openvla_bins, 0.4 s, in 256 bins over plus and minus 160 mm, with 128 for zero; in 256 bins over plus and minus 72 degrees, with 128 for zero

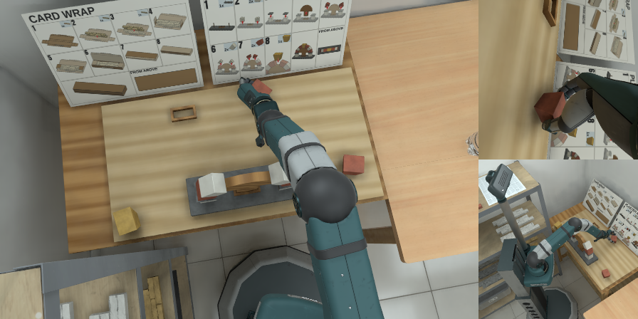R 57 -206 1115, 36 -31 88, -80 -59 12, 51, tips 15 11 125, 21 76 125, 4 78 125. Base. Camera 1087, 1 -22 -98

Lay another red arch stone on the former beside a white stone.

127 129 128 135 132 122 94 128 128 128 128 128 128 128 128 128 128 128 128
